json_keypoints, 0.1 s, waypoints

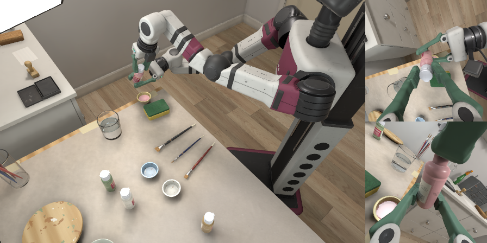R 667 -48 96, 71 70 -12, 67 -61 43, 24. L 628 -36 182, 32 -14 -93, -75 -64 -16, 25. Camera 381 719 819, 7 -62 -78, -99 -12 1
{"right": {"points": [581.9, -131.5, 111.0, 651.9, -34.6, 86.6, 681.6, -61.3, 105.5]}, "left": {"points": [588.9, -19.0, 294.5, 610.9, -50.8, 178.7, 644.9, -21.5, 186.0]}}

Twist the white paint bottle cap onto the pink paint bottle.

{"right": {"points": [582.6, -132.9, 112.0, 654.7, -37.9, 89.3, 679.6, -60.3, 105.0]}, "left": {"points": [586.3, -19.6, 292.5, 614.5, -48.4, 178.0, 641.6, -24.4, 184.5]}}
